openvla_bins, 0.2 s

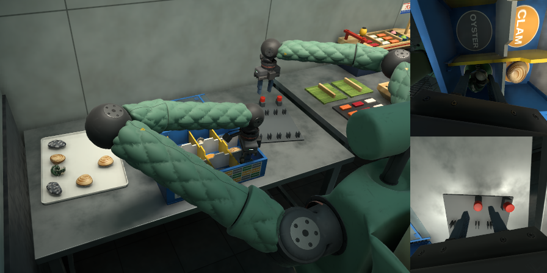R 278 -218 1666, -4 79 61, 91 -22 34, 44. L 150 94 1328, -3 79 61, -11 -61 78, 37. Base. Camera 929, 4 -79 -61

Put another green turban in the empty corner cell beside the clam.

128 128 128 128 128 128 101 128 138 136 128 128 128 80 128 128 128
